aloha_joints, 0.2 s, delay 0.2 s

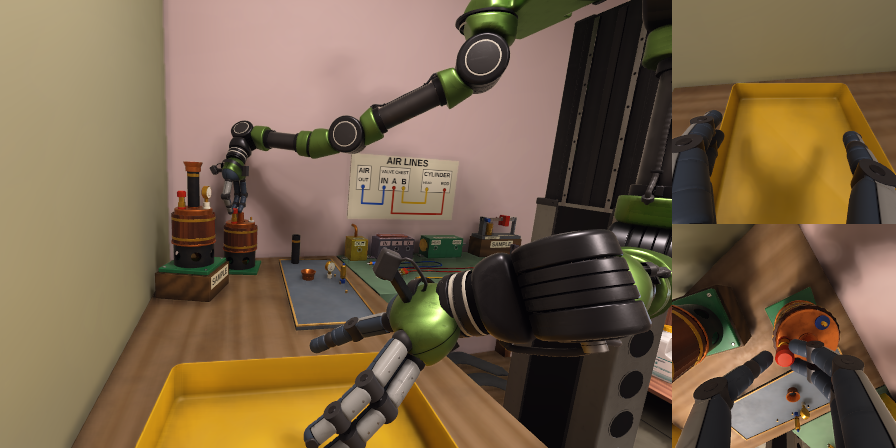R joints 32 55 39 40 -96 89, 687 -517 208, -1 -1 -100, -46 -89 1, 17, tips 0 -21 146, 12 14 147, -12 14 147. L joints 25 -6 106 61 -85 38, 565 267 149, 81 -12 -58, -16 -99 -3, 126, tips 0 75 145, 12 -74 147, -12 -74 147. Torso joints 738. Base. Camera 640 551 361, -25 -95 -18, -97 25 6
[0.429, -0.099, 1.859, 1.068, -1.490, 0.657, 1.00, 0.000, 0.075, 0.145, 0.012, -0.074, 0.147, -0.012, -0.074, 0.147, 0.556, 0.964, 0.679, 0.691, -1.675, 1.557, 0.14, 0.000, -0.021, 0.146, 0.012, 0.014, 0.147, -0.012, 0.014, 0.147, 0.738, 0.000, 0.000, 0.000]

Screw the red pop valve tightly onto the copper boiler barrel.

[0.428, -0.099, 1.859, 1.068, -1.490, 0.658, 1.00, 0.000, 0.075, 0.145, 0.012, -0.074, 0.147, -0.012, -0.074, 0.147, 0.559, 0.996, 0.594, 0.693, -1.669, 1.482, 0.00, 0.000, -0.008, 0.141, 0.012, 0.004, 0.143, -0.012, 0.004, 0.143, 0.738, 0.000, 0.000, 0.000]
